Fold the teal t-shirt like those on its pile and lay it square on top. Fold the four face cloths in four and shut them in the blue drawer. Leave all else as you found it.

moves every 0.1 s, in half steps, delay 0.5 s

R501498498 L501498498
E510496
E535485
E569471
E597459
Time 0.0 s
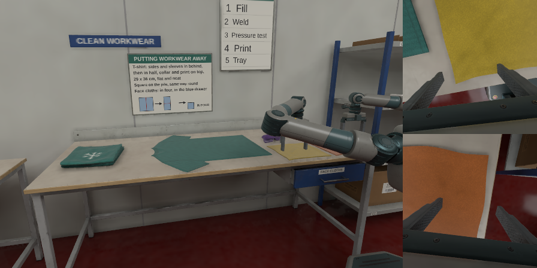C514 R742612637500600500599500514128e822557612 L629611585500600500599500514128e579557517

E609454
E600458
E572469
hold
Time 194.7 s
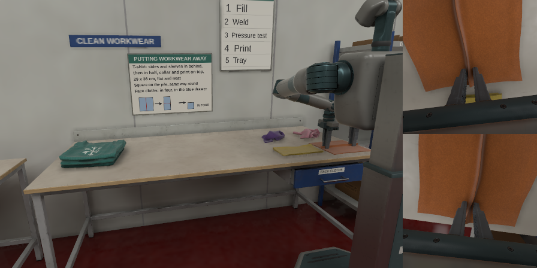C514 R742621633500600500478500598012e813528594 L694621623500600500521500402013e615526606

hold
R500502498
R500502498500500500497 L499504496500500500497
hold
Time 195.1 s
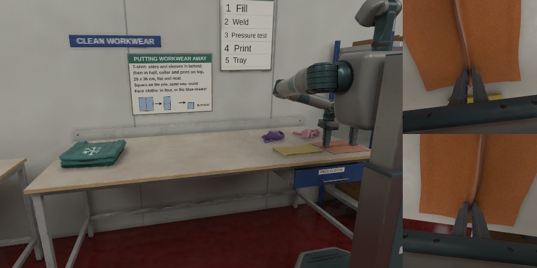C514 R742621633500600500478500598006e813528595 L694621623500600500521500402007e615526606

R501504496
hold
hold
R500502498498500498506 L499504496500500500506
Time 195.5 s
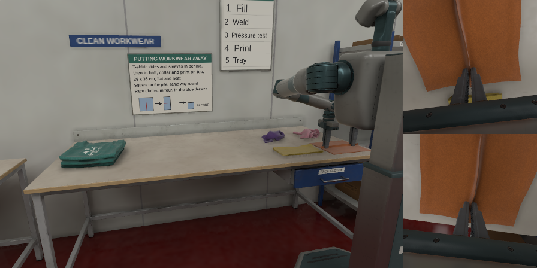C514 R742621633499600500478500598005e813528594 L694621623500600500521500402005e615526606

hold
hold
hold
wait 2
Le506494501
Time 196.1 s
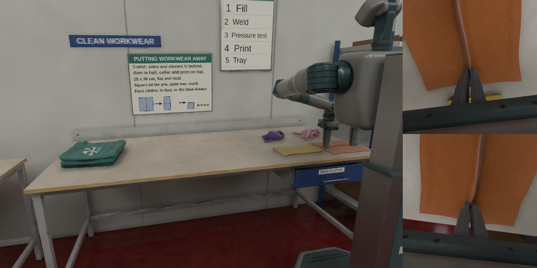C514 R742621633500600500479500598005e813528595 L694621623500600501521501402005e615526606

Le513470505
Le523452507
Le529442506
Le530444504
R501498496 L499498496e526450502
R501490496e502496498 L499490496498502500500e516464503
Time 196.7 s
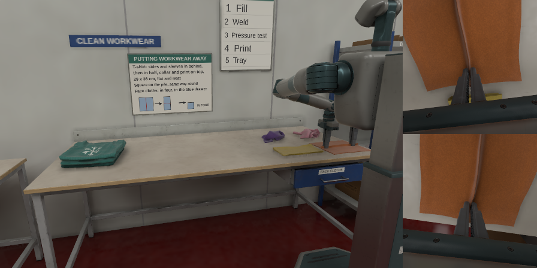C514 R742621633500600499479501598005e813528595 L694621623500600501521501402005e616524606

R501476494 L499476494
R499460494 L497462493
R500442490502500500500 L498444489
R501436484 L499436485
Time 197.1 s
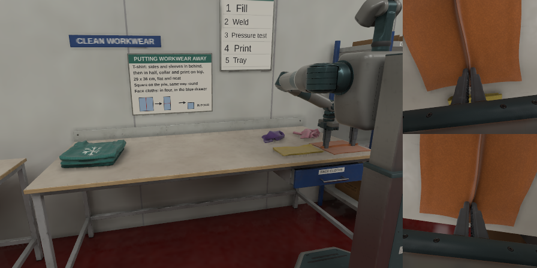C514 R742621633500600499479501598005e813528595 L694621623500600501521501402005e620514607

R504434480502502500500 L502434480
R505436477 L503434476
R506438475496502499500 L504438474496502501500e497460497
R506440471491500496500 L504440470490502500500e497466497
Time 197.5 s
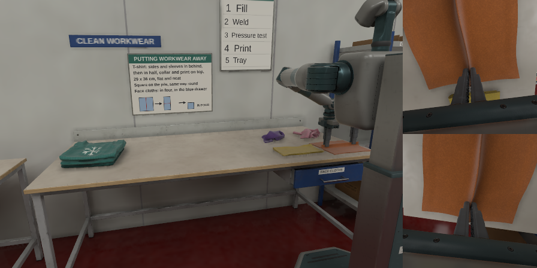C514 R742616633500600500479500598005e814525594 L694616622500600500521500402005e620508608

R507440467487500495500 L503440466484502497500
R507440460483500494500 L505440458482500496500
R508442453480500496500 L506442452480500496500
R510444447479500495500 L510444447479500495500
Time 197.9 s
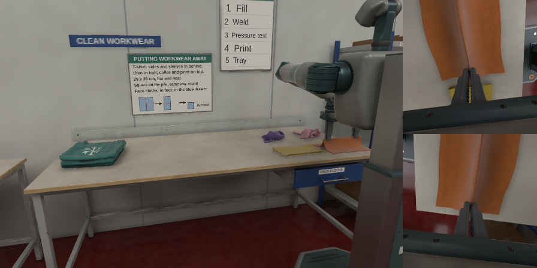C514 R743605629500600500479500598005e817521591 L695605619500600500520500402005e618501607

R513452441479500495500 L511452441479500495500
R513460439479500495500 L511462439479500495500
R514474434477500493500 L513474433477500495500e498514502
R514486427473500492500e500494500 L513486429475500494500e500524502
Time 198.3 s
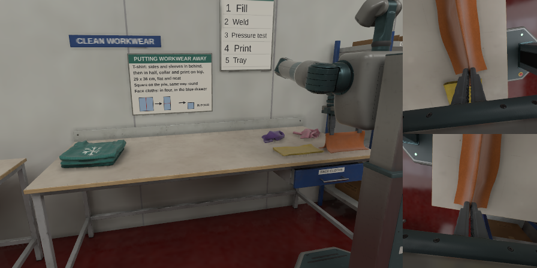C514 R744595623502600492480508598005e818517590 L696595613502600491520490402005e616496607

R513498433471500494500 L513498433471500494500e497538503
R509504449469500493500 L509506449471500494500
R503520478471500494500 L503520476471500494500
R497536505473500492500 L497538505473500494500
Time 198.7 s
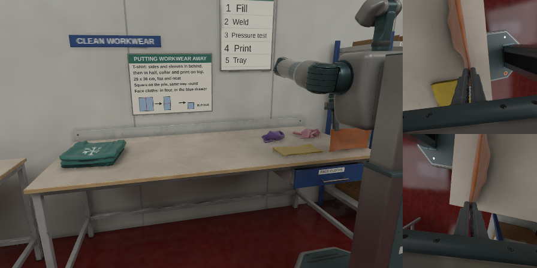C514 R747589613504598480480521596005e819515589 L698588603505598478519478404005e614496607

R492548527477500493500 L490548527477500495500
R490550539483500494500 L488552536482500496500
R489548541486500497500 L489548541486500497500
R489544543490500498500 L489544541490500498500
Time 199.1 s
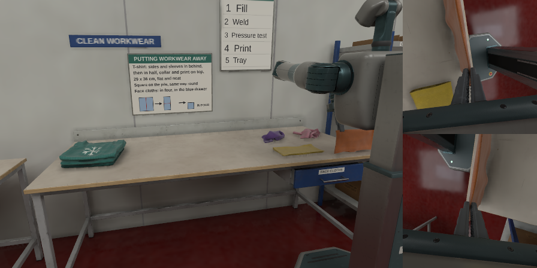C514 R748589604507593463481537591005e818516591 L700589594508592463518462409005e613503607

R491542543492500498500 L488542545490500498500
R490540547493500496500 L486542546490500498500
R488540546491500496500 L485542548490500498500e530542494
R487540548491498496500 L485540548492500498500
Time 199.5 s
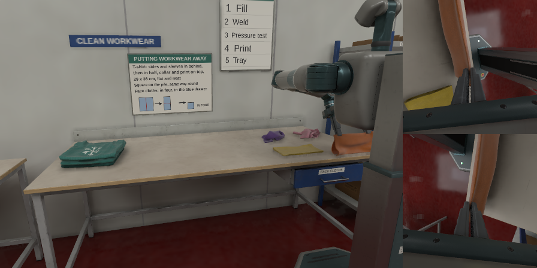C514 R747598610510587452482549585005e811521598 L698598600510587451517450415005e613516607

R487538548492498498500 L487538548492500498500
R487536548492500498500 L487536550492500498500
R487534550492500498500e436520539 L487536550492500498500
R489534553493500496500 L487534550492500498500
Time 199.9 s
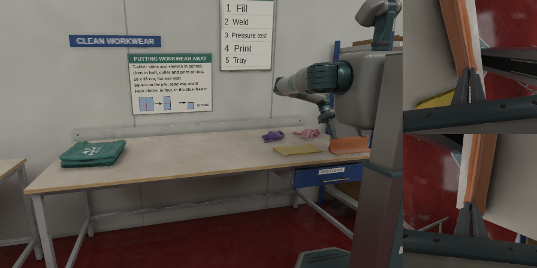C514 R745605618511584446483555582005e803525604 L697605608511583445517444419005e617524606

R489530551493498496500 L485532548492500498500
R488526546495500497500 L486528544494500499500
R490520537 L490520539
R492514529498500498500 L492514529498502502500
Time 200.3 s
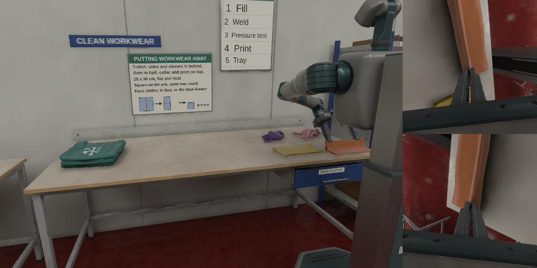C514 R744612627511580441484560578005e794530610 L695612617513580441516440422005e624531605

R494508517 L493506515
hold
hold
hold
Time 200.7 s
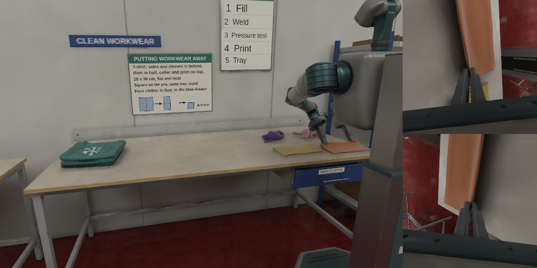C514 R742617636513577438484563576005e784533616 L693617626514577437515436425005e636538602

hold
hold
hold
hold
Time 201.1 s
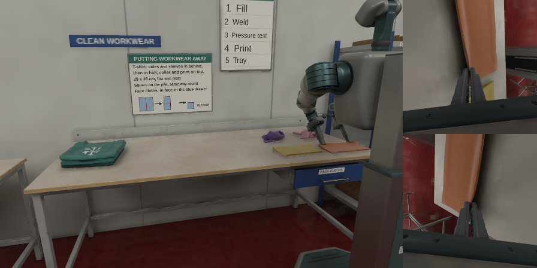C514 R741618638513577438485564576005e781534617 L693618629513576437515435425005e648540598

R500498498
R500498498498500500500 L496496491
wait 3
R501494496502500500510 L496494489502498500510
R500490492504500501517 L497490485504498501517
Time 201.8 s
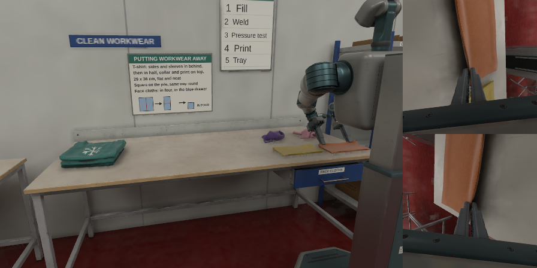C514 R741618638513577438485564576005e781534617 L693618629513576437515435425005e648540598

R500486492506500501500 L498486483506498499500e430492520
R498486489506498501500 L498484483506500499500
L499488485
hold
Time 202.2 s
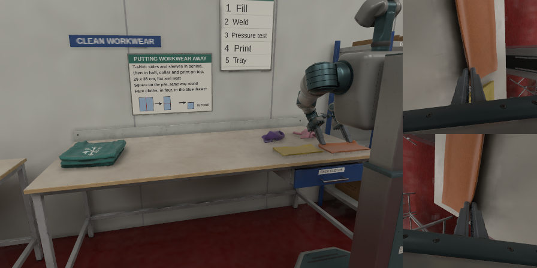C514 R741618638513577437485564575005e781534617 L693618629513576437515435425008e646540599

hold
hold
hold
hold
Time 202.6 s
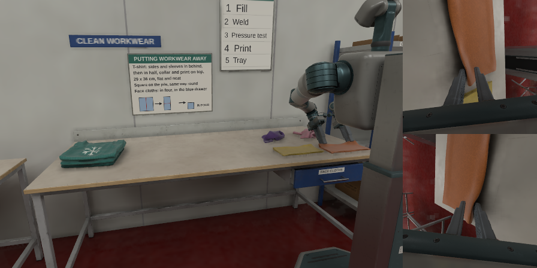C514 R742617637513579439484562577022e784533616 L693617627513578439516438423022e635538602

hold
hold
L497496493
hold
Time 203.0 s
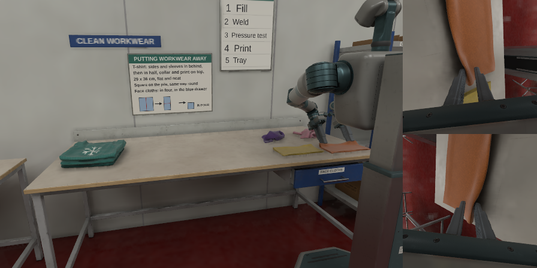C514 R742616637513579440484562577022e784533616 L693616626513578439516438423022e634538602

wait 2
R497498505504500501500 L495498505502500500500
R495498513506502501504 L495498515506500501504
R490496527510502502500 L492498527510500502500
R488494534512502503504 L490496537514500503504
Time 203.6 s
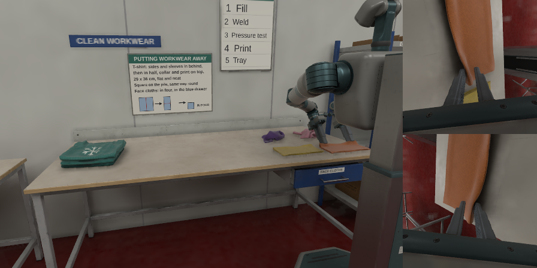C514 R742616637513579440484562577022e784533616 L693616626513578439516438423022e633537602

R487492540516500503500 L489494541518500504500
R489490541520500504504 L489490543521500505504
R490480537525500506500 L490482537525500506500
R491470531531500507503 L491472533531500507503
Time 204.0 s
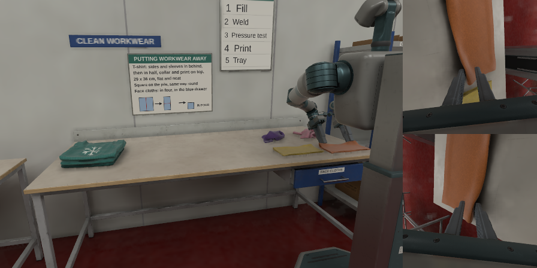C514 R741617639512580442484560579026e784532616 L692616628512580441516440422026e635537602

R493456525535500508500e545462483 L492458527533500507500e441436516
R493446521535500508503e552458477 L491446521535498508503
R494440517533500507500e548458478 L495438515532498505500
R495440511529500506500 L496438507528500504500
